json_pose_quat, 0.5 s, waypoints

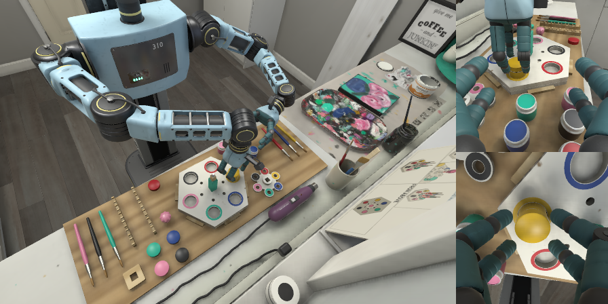R 503 86 73, -2 0 -100, 26 -97 0, 36, tips 18 -26 131, 19 26 131, -19 26 131, -19 -26 131. L 444 191 123, 26 -94 -21, -97 -26 0, 84, tips 19 50 131, 19 -51 131, -19 -50 131, -19 50 131. Base. Camera 789 -194 720, -44 38 -81, 57 82 7
{"right": {"position": [0.503, 0.086, 0.073], "rotation": [0.000, 0.991, 0.131, -0.010], "gripper": 0.036, "thumb": [0.018, -0.026, 0.131], "index": [0.019, 0.026, 0.131], "middle": [-0.019, 0.026, 0.131], "ring": [-0.019, -0.026, 0.131]}, "left": {"position": [0.444, 0.191, 0.123], "rotation": [0.382, 0.618, -0.472, 0.499], "gripper": 0.084, "thumb": [0.019, 0.050, 0.131], "index": [0.019, -0.051, 0.131], "middle": [-0.019, -0.050, 0.131], "ring": [-0.019, 0.050, 0.131]}, "base": [0.000, 0.000, 0.000]}

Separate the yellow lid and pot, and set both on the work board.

{"right": {"position": [0.506, 0.086, 0.064], "rotation": [0.000, 0.991, 0.130, -0.002], "gripper": 0.033, "thumb": [0.018, -0.023, 0.131], "index": [0.019, 0.023, 0.131], "middle": [-0.019, 0.023, 0.131], "ring": [-0.019, -0.023, 0.131]}, "left": {"position": [0.443, 0.191, 0.122], "rotation": [0.383, 0.618, -0.472, 0.499], "gripper": 0.082, "thumb": [0.019, 0.048, 0.131], "index": [0.019, -0.048, 0.131], "middle": [-0.019, -0.048, 0.131], "ring": [-0.019, 0.048, 0.131]}}
